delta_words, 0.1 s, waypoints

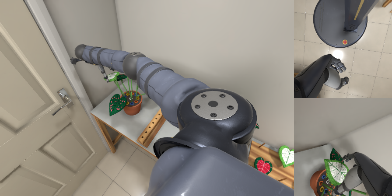R -214 537 661, 36 93 -11, 17 6 98, 96, tips 15 -11 123, 24 105 124, 6 105 125, -10 40 66, -21 40 59. L -51 1042 -416, 22 59 -78, 9 -80 -59, 21, tips 15 -29 124, 21 -64 125, 4 -65 125, -12 -65 122, -28 -67 109. Base. Head -56 49. Camera 1636, 0 75 66, 100 0 0

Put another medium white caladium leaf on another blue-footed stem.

R left 5 up 32 tipaway 0t500500500i500500500m500500500r500500500l500500500 L left 1 tipaway 0 open 1t500500500i500500500m500500501r500500500l500500500 B501500500 E503499
